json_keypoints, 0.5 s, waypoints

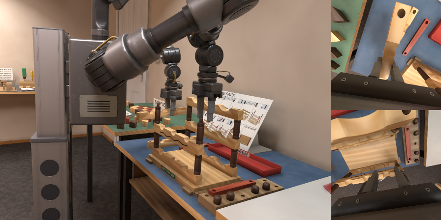R 406 -188 247, 1 0 -100, 28 -96 1, 44. L 400 260 167, -1 0 -100, 49 -87 0, 24. Base. Camera 44 -1050 439, 24 95 -19, 97 -24 5
{"right": {"points": [404.0, -188.2, 367.1, 396.7, -157.6, 247.0, 414.3, -219.2, 247.3]}, "left": {"points": [400.4, 259.5, 287.2, 410.5, 240.5, 167.1, 388.9, 278.6, 167.2]}, "base": [0.0, 0.0, 0.000]}

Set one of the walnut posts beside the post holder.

{"right": {"points": [333.3, -58.7, 405.8, 325.1, -27.7, 285.9, 342.8, -89.2, 285.8]}, "left": {"points": [414.8, 316.6, 165.3, 418.0, 307.2, 45.3, 412.2, 326.3, 45.3]}}
